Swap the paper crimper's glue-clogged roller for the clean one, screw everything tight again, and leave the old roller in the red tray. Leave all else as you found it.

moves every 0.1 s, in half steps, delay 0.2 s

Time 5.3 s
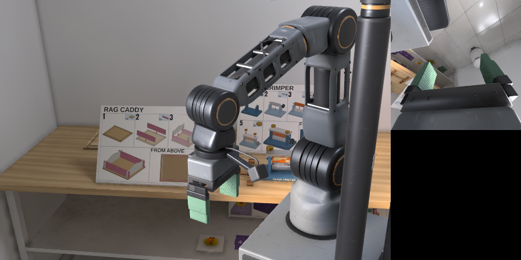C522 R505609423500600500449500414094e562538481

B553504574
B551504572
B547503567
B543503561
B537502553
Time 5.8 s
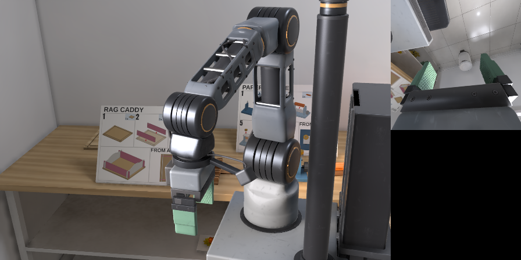C522 R497609415500600500476500403094e534538487

B532502544
R500500500 B525501534
R500500500 B517501523
B509501512
B503501503
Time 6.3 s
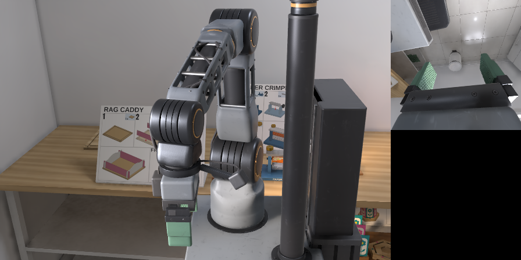C522 R492609409500600500494500400094e519538486

B501501495
B503501489
B505501482
B506501475
R499500502 B508500467
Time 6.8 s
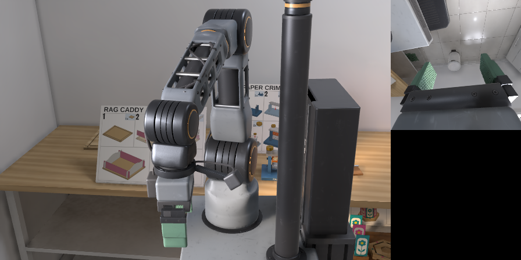C522 R489609409500600500493500400094e517538487

B510500462
B512500457
B513500451
B515500444
R499500502 B516500439
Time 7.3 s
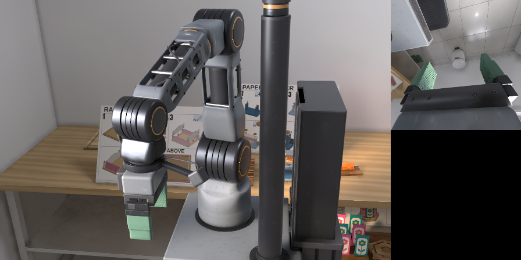C522 R474609417500600500479500402094e511538490

B518500435
B519499429
B520499424
R499500502 B520499421
B522499418
